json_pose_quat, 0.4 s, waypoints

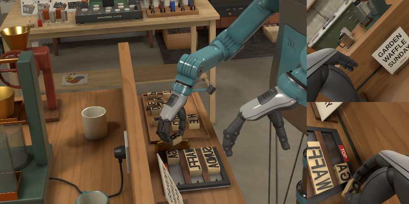R 439 -152 71, -9 -3 -100, 92 37 -10, 31, tips 15 24 124, 21 69 125, 4 70 125. L 416 340 312, 0 0 -100, -97 26 0, 96, tips 15 12 123, 21 -106 124, 4 -106 125. Base. Camera 834 1122 853, -23 -87 -44, -96 28 -5
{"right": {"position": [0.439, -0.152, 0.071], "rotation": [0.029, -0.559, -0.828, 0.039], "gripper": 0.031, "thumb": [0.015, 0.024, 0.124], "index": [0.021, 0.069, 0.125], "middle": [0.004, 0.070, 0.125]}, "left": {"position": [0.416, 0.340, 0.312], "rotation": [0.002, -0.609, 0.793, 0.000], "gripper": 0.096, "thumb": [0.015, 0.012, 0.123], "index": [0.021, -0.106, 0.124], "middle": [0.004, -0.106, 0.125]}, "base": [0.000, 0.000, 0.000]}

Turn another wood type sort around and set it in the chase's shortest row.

{"right": {"position": [0.464, -0.084, 0.063], "rotation": [-0.017, -0.746, -0.665, -0.015], "gripper": 0.016, "thumb": [0.016, 0.040, 0.120], "index": [0.020, 0.059, 0.123], "middle": [0.004, 0.064, 0.124]}, "left": {"position": [0.416, 0.341, 0.312], "rotation": [0.001, -0.609, 0.793, -0.001]}}
